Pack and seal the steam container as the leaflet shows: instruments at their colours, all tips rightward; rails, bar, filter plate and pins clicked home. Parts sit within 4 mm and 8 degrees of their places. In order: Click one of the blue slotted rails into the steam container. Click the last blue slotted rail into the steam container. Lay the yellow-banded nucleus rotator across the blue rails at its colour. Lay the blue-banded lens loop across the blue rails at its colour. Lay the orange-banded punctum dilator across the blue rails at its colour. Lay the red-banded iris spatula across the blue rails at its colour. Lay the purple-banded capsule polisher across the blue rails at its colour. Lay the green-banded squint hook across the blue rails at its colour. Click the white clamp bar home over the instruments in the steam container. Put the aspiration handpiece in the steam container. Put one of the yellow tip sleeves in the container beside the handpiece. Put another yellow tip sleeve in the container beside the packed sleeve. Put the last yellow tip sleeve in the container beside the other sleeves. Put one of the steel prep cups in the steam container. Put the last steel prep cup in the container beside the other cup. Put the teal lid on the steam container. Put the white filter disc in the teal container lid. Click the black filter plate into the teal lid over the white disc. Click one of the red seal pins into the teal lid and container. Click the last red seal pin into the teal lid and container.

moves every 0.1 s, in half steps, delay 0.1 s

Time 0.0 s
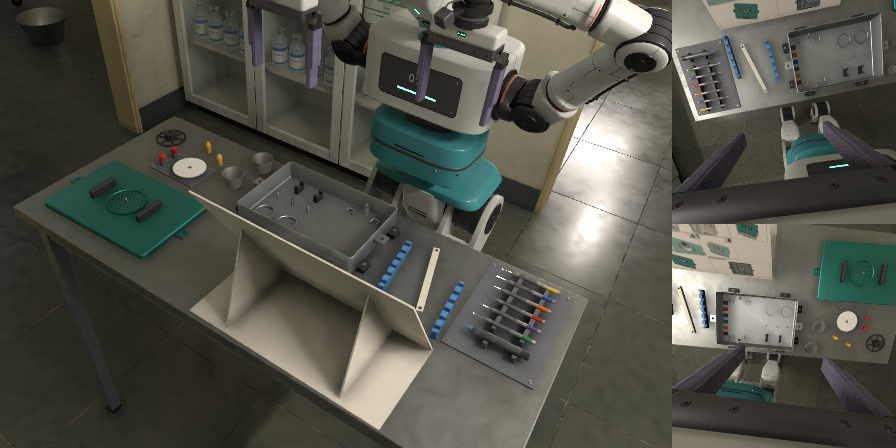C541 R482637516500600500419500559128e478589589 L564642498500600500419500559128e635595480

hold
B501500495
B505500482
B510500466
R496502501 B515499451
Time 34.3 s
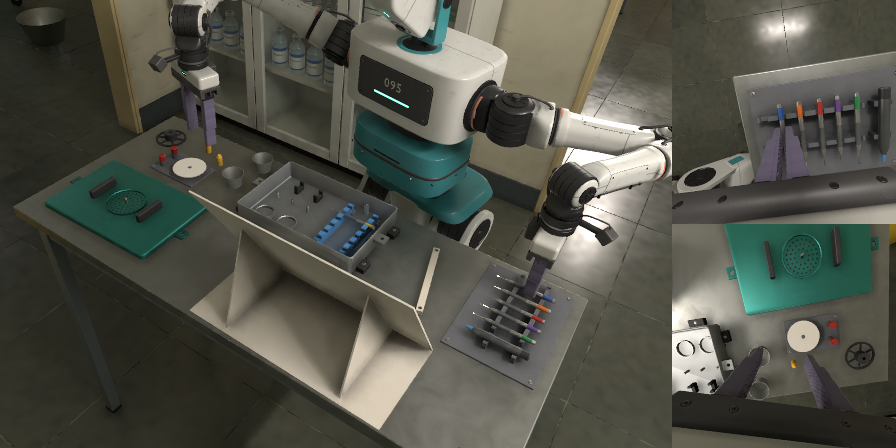C541 R434686532500600500437500577070e444621607 L609710445500600500445500416007e673650484

L455420517
L429434527
L409458537
L399480540
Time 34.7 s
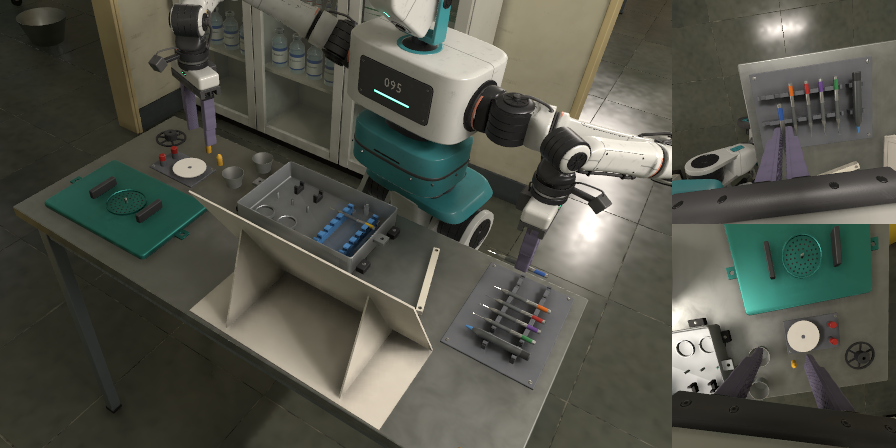C541 R434686532500600500437500577070e444621607 L599696449500600500445500416007e667650473

L397492541
L395498541
L395500541
L395500541e375504429
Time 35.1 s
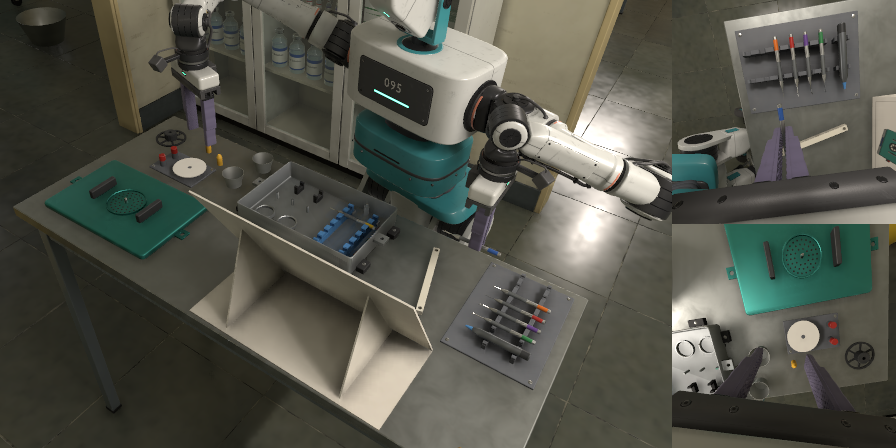C541 R434686532500600500437500577070e444621607 L577693458501600500445500416007e646652450

Re500500500 L395500541e375488443
L394500542e384470459
L395500541e384458476
L395500541e388458487
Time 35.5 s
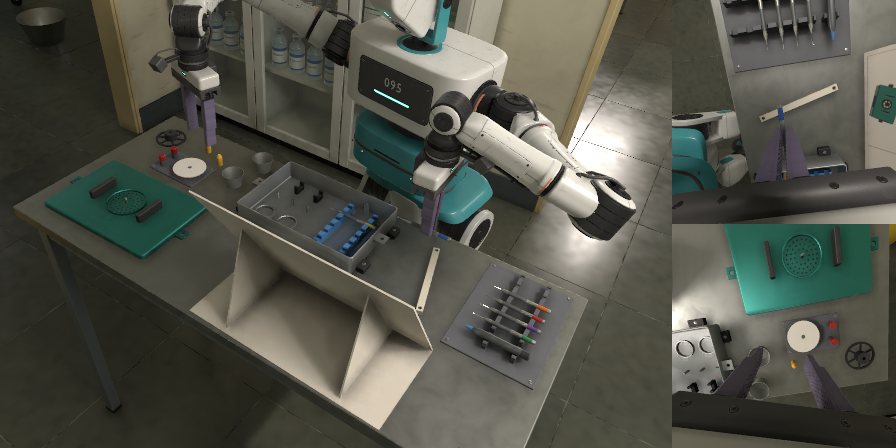C541 R434686532500600500437499577070e444621607 L554693468501600500445501416007e617650437

L395502541e391458499
L395506541e393468507
L399514538e399488511
L410538533e412508514
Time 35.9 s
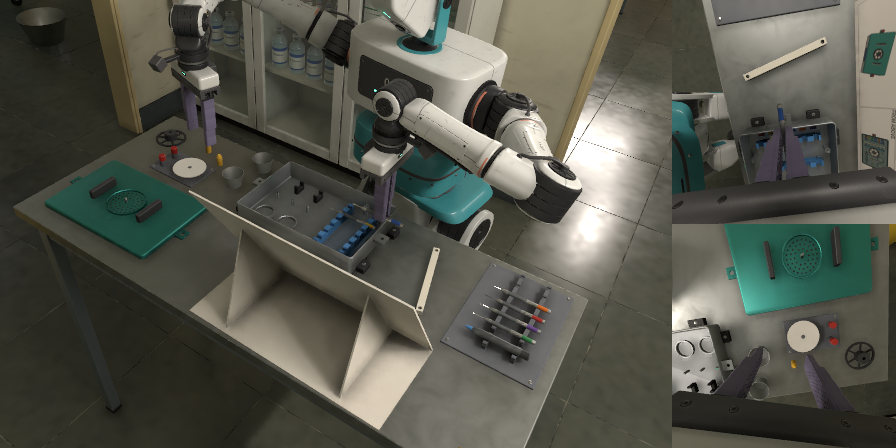C541 R434685532500600500437500577070e444621607 L529694479502600500445501416007e586641437

L428560525
L460562514
L487550504
L498526499
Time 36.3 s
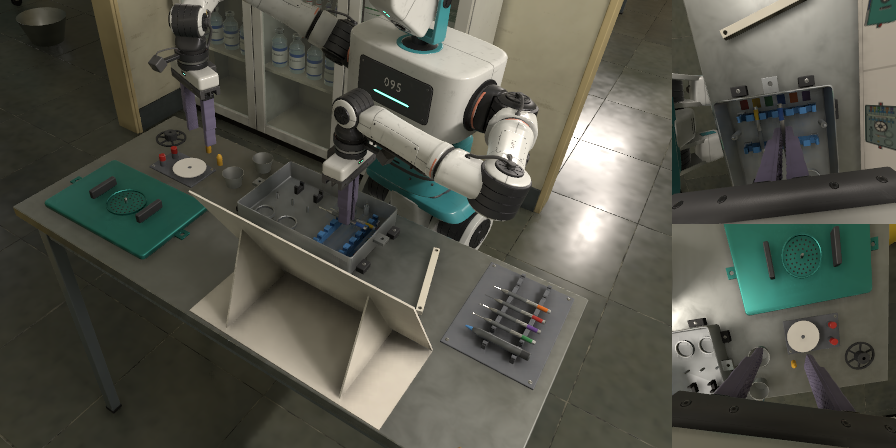C541 R433686532500600500437500577070e444621607 L517704484502600500445501416007e576645439

L501508498
hold
hold
L500508500
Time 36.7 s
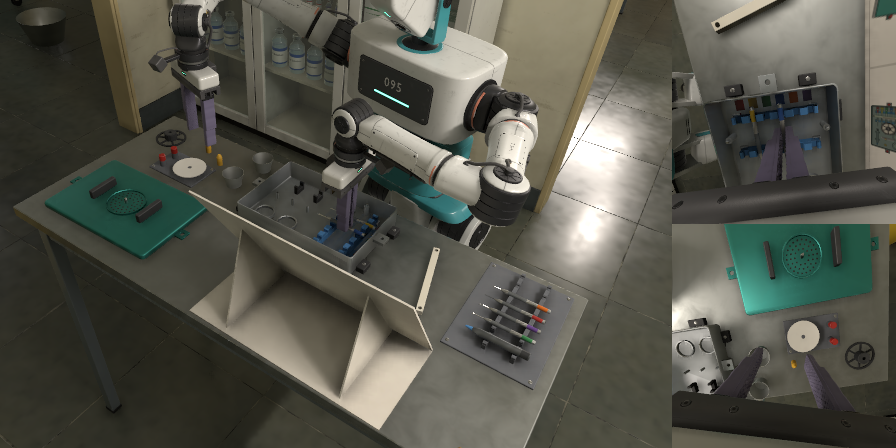C541 R434686532500600500437500577070e444621607 L517708484500600500445500416007e576647439

L500516500
L500518500
L499516498
L499510498
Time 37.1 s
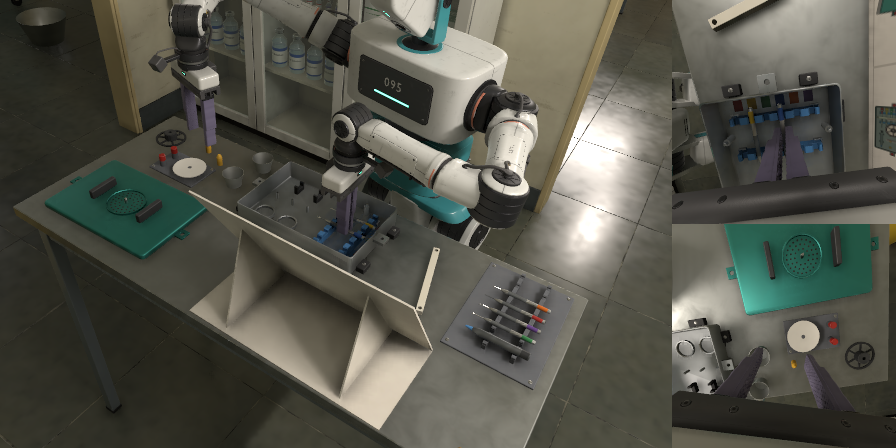C541 R434686532500600500437500577070e444621607 L516710484500600500445501416007e576648439

L500504500
hold
hold
L500500500498502501510
L500500500498502501506
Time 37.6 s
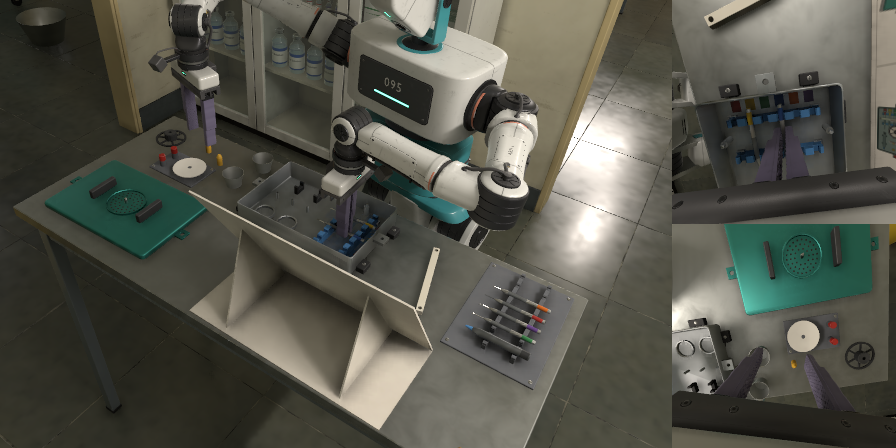C541 R434686532500600500437500577070e444621607 L516712484500600500445500416007e576649439

L500500500500500500500
hold
hold
hold
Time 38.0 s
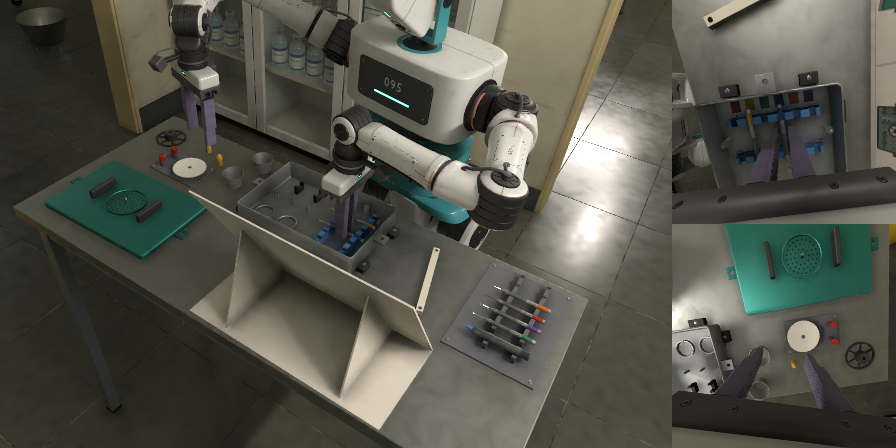C541 R434686532500600500437500577070e444621607 L516712484500600500445500417013e576649439

L502490499
L504474499
L517452493500500500508
L536434481
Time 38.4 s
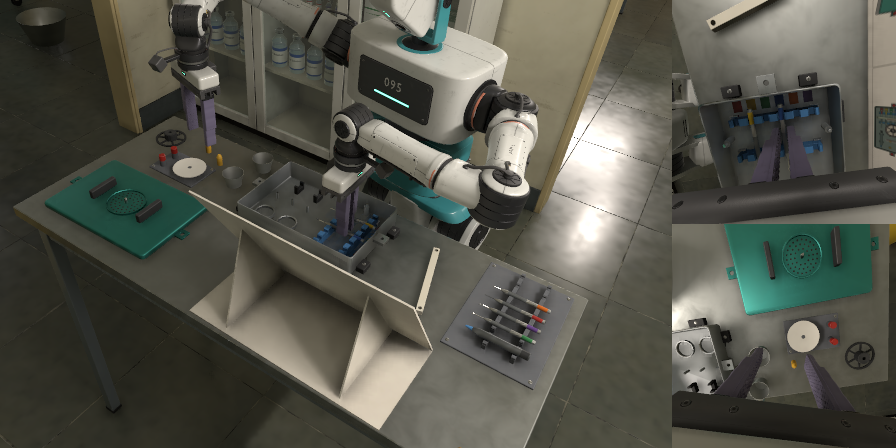C541 R434686532500600500437500577070e444621607 L517709484500600500445500417013e577648439

L558434470
L577452463
L589472457
L595486455
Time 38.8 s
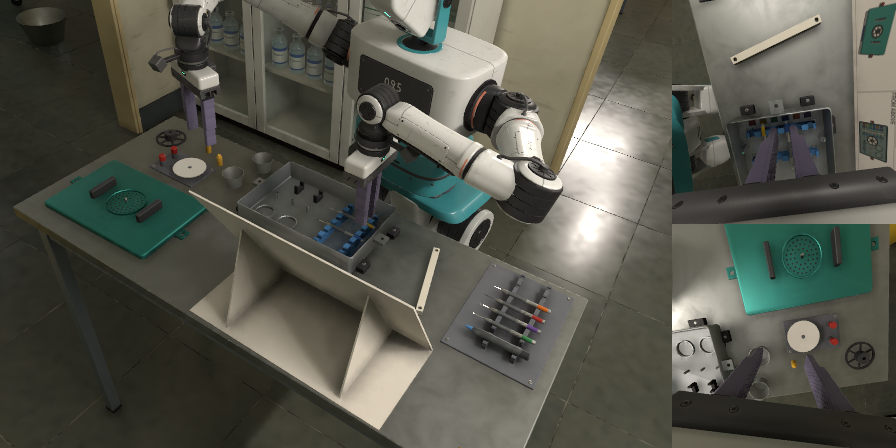C541 R434686532500600500437500577070e444621607 L529696477499600500445500417021e590643436

L597494454e619506506
L597500454
L595500453
L596502453
